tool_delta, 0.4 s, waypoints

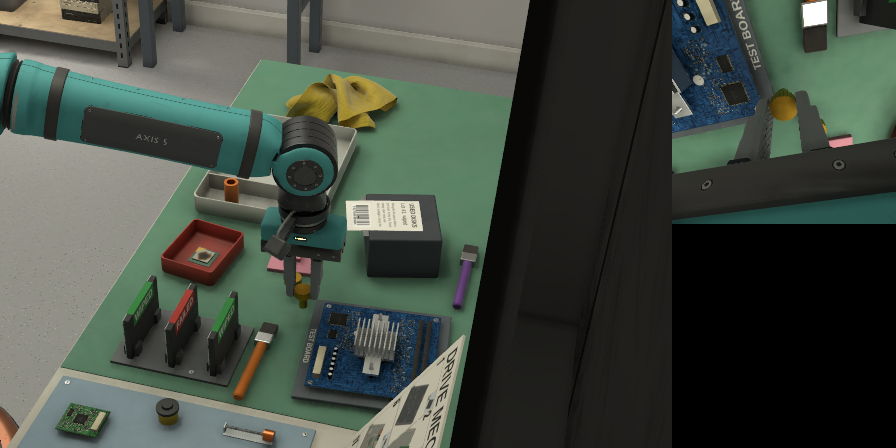R -13 998 1169, 0 100 0, -98 0 18, 23. Camera 1056, 2 60 80, 100 -3 0

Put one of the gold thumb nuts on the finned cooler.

R565430470499500404477
